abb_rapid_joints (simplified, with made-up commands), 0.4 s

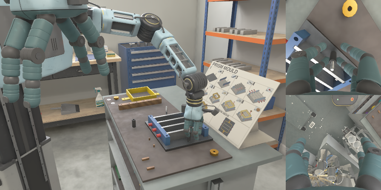R joints -43 132 60 104 -59 90 139, 427 -196 455, 0 0 -100, 0 100 0, 112, tips 19 -66 131, 19 66 131, -19 66 131, -19 -66 131. L joints 80 51 -119 78 -92 54 -58, 480 359 66, 2 4 -100, 1 -100 -4, 28, tips 18 23 131, 19 -22 131, -19 -15 130, -19 13 130. Torso joints 886. Base. Camera 658 -402 539, -44 82 -37, 89 46 -3
T_ROB_R: MoveAbsJ [-42.7,132.3,59.9,104.5,-58.7,90.0,138.6], v10, fine, tool0;
T_ROB_R: g_MoveTo 111.7;
T_ROB_R: Set_thumb [18.6,-65.9,131.2];
T_ROB_R: Set_index [18.6,65.7,131.2];
T_ROB_R: Set_middle [-18.6,65.7,131.2];
T_ROB_R: Set_ring [-18.6,-65.7,131.2];
T_ROB_L: MoveAbsJ [80.3,50.5,-119.4,78.2,-92.3,53.5,-58.3], v10, fine, tool0;
T_ROB_L: g_MoveTo 28.4;
T_ROB_L: Set_thumb [18.4,22.6,130.6];
T_ROB_L: Set_index [18.6,-22.0,131.1];
T_ROB_L: Set_middle [-18.6,-14.8,130.2];
T_ROB_L: Set_ring [-18.6,13.0,129.5];
Set_torso [886.3];
Set_base [0.0,0.0,0.0];

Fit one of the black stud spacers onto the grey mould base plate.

T_ROB_R: MoveAbsJ [-42.7,132.3,59.9,104.4,-58.7,90.0,138.6], v10, fine, tool0;
T_ROB_L: MoveAbsJ [79.0,49.6,-119.3,76.6,-92.2,52.5,-58.7], v30, fine, tool0;
T_ROB_L: g_MoveTo 29.0;
T_ROB_L: Set_thumb [18.4,22.8,130.7];
T_ROB_L: Set_index [18.6,-23.0,130.6];
T_ROB_L: Set_middle [-18.6,-2.9,125.7];
T_ROB_L: Set_ring [-18.6,0.0,124.1];
